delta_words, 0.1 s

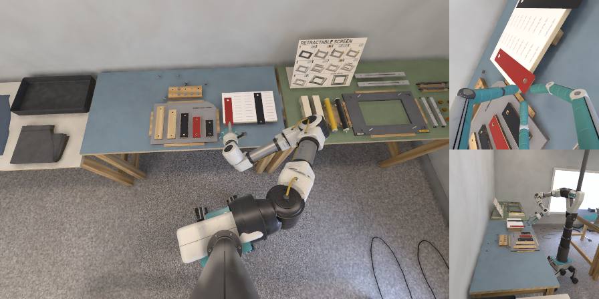R 22 1033 537, -4 61 79, 3 79 -61, 24, tips 0 -18 199, 16 10 199, -16 9 199. Base. Camera 1134, 0 93 36, 100 0 0

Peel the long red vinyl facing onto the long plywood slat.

R right 5 tipaway 0 close 1t500500500i500500500m500500500 B500500500
